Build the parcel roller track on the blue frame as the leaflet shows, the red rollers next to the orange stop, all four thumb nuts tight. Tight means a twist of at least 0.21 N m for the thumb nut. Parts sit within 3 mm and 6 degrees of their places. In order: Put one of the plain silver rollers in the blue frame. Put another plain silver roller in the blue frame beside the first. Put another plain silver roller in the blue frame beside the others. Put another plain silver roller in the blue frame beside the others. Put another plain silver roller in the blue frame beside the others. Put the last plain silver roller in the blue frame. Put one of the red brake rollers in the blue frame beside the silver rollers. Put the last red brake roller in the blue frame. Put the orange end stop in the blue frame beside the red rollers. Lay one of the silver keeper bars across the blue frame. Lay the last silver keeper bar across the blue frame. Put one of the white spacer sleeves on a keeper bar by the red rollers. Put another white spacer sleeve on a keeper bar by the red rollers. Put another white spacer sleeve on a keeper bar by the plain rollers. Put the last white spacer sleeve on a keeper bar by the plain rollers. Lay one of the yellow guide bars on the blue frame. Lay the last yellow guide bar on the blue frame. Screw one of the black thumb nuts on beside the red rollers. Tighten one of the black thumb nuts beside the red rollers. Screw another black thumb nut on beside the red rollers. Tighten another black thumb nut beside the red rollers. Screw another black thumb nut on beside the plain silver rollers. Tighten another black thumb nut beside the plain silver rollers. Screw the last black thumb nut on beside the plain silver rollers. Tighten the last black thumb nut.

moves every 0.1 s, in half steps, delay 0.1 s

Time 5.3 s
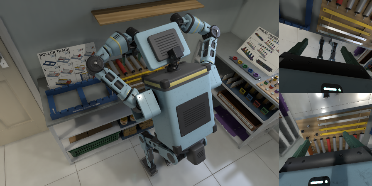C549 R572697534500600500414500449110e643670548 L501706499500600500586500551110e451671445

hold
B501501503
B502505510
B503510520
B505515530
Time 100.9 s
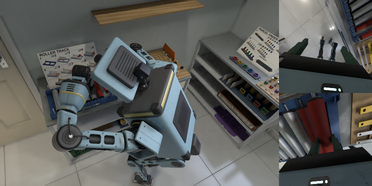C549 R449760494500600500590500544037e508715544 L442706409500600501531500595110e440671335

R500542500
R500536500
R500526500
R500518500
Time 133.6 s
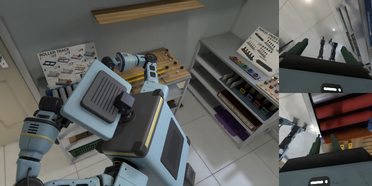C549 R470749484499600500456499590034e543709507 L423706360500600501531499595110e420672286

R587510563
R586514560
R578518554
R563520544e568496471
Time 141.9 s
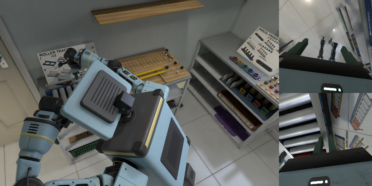C549 R398753501500600499456500590017e472709482 L423706360500600501531500595110e420671286

R503512499
R504506500500498500500
R502502501
R499502502
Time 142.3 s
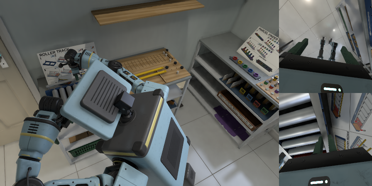C549 R398755501500600500456500590017e473710483 L423706360500600501531500595110e420671286

R499500502501500498500
R497500501501502498500
hold
R496500498
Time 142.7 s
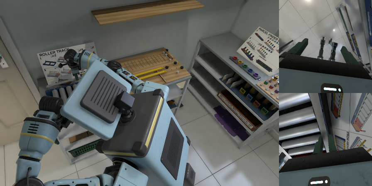C549 R398755501501600500456501590017e471710481 L423706360500600501531500595110e420671286

R497500496502500501500
R499500497502498501500
R500500496
R502500496
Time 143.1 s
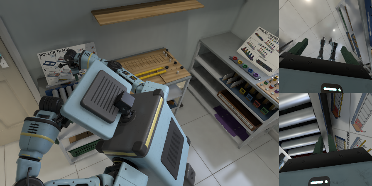C549 R398755501500600500456500590017e472710482 L423706360500600501531500595110e420671286

R504500497500500500500
R503500499500502500500
R504500502
hold
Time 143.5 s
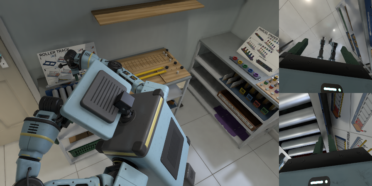C549 R398755501500600501456499590017e473711483 L423706360500600501531500595110e420671286

R502504501
R498508499498500499500
R498508499
hold
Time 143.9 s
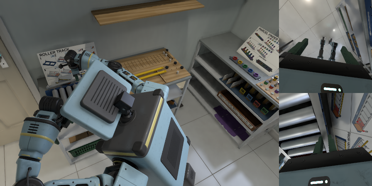C549 R398757501501600500456501590017e472711482 L423706360500600501531500595110e420671286

hold
hold
hold
R500512500
R500526500
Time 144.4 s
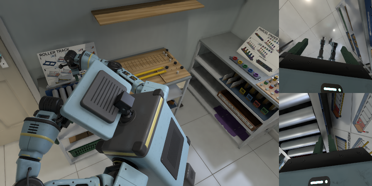C549 R398759501501600500456500590017e472712482 L423706360500600501531499595110e420671286

R499530502
R499522502
R500514500
R501508498
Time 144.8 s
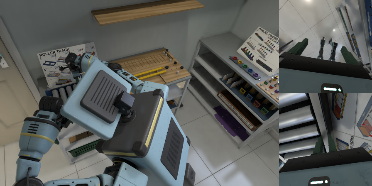C549 R398763501501600500456500590017e472714482 L423706360500600501531500595110e420671286

hold
R500500500
hold
hold
R500500500502500501510
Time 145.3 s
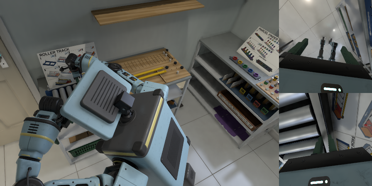C549 R398763501501600500456500590017e472714482 L423706360500600501531500595110e420671286

R500500500502500501509
R500500500500500500500
hold
R500496500
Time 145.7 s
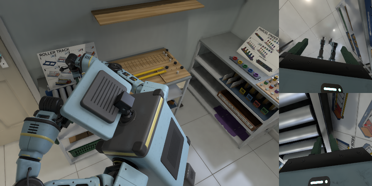C549 R398763501500600500456500590026e473714482 L423706360500600501531500595110e420671286

R505478503
R513458506500502500500
R540446519500506500500
R569448532500508500500
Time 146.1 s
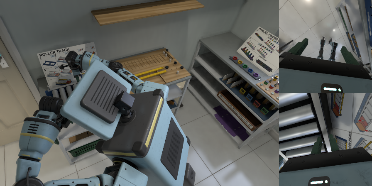C549 R404754503500600501459499591026e476712486 L423706360500600501531499595110e420671286

R589458541498512499500
R596472545498514499500
R600484547498514499500
R601490547498514499500
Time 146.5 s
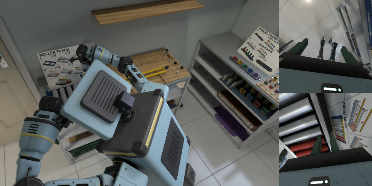C549 R421749512500600500466500594026e496711499 L423706360500600501531499595110e420671286

R604496546498516499500
R604500546500516500500
R601500547500514500500
R600504547499514497500
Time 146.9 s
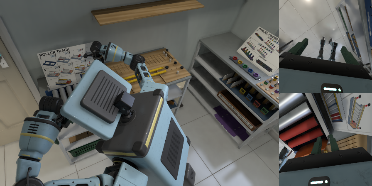C549 R443749522499600500477500597026e517712506 L423706360500600501531499595110e420671286

R593518543499514497500
R582536538498512499500
R555550525500510500500
R527556513500508500500
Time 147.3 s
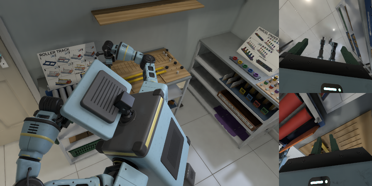C549 R460755530500600500486500599026e533712508 L423706360500600501531499595110e420671286

R509548504
R504534502500502500500
R500520500
R500510500
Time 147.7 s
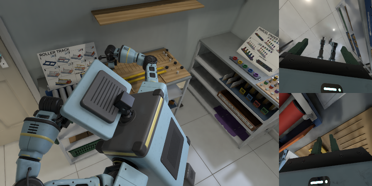C549 R461763531500600500488500599026e535714507 L423706360500600501531499595110e420671286

hold
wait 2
B500499500
B500495500
B499490500
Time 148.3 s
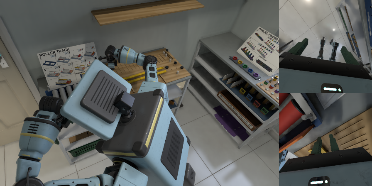C549 R461764531500600500488500599026e535714508 L423706360500600501531499595110e421671286

B498485500
B498480500
B498476500
B497472500
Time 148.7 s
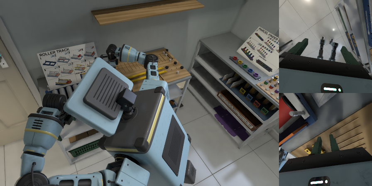C549 R464763537500600500488500599026e538714516 L426706367500600501531499595110e424671294

B497469500
B496466499
B496464499
B496463500
